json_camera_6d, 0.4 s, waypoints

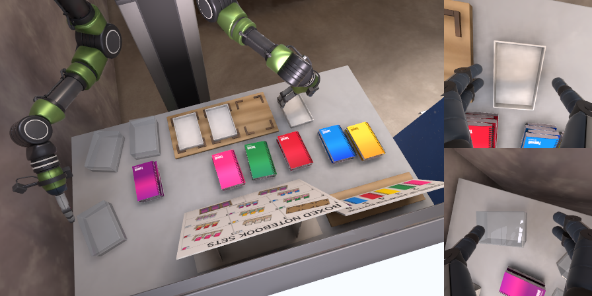R -465 162 747, -14 71 69, -60 -62 51, 102, tips 0 -60 146, 12 59 147, -12 59 146. L 282 -189 960, 1 27 96, 95 -31 7, 103, tips 0 61 146, 12 -59 147, -12 -59 147. Base. Camera 881, -6 -40 -91
{"right": {"position": [-0.465, 0.162, 0.747], "rotation": [-0.790, 0.338, -0.512, -0.597, -0.616, 0.514], "gripper": 0.102, "thumb": [0.000, -0.060, 0.146], "index": [0.012, 0.059, 0.147], "middle": [-0.012, 0.059, 0.146]}, "left": {"position": [0.282, -0.189, 0.960], "rotation": [-0.314, -0.913, 0.259, 0.949, -0.306, 0.073], "gripper": 0.103, "thumb": [0.000, 0.061, 0.146], "index": [0.012, -0.059, 0.147], "middle": [-0.012, -0.059, 0.147]}, "base": [0.000, 0.000, 0.000]}

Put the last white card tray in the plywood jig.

{"right": {"position": [-0.466, 0.162, 0.747], "rotation": [-0.790, 0.338, -0.512, -0.597, -0.616, 0.514], "gripper": 0.102, "thumb": [0.000, -0.060, 0.145], "index": [0.012, 0.059, 0.147], "middle": [-0.012, 0.060, 0.146]}, "left": {"position": [0.287, -0.162, 0.998], "rotation": [-0.314, -0.913, 0.261, 0.949, -0.306, 0.071], "gripper": 0.103, "thumb": [0.000, 0.061, 0.145], "index": [0.012, -0.060, 0.147], "middle": [-0.012, -0.060, 0.147]}, "base": [0.000, 0.000, 0.000]}
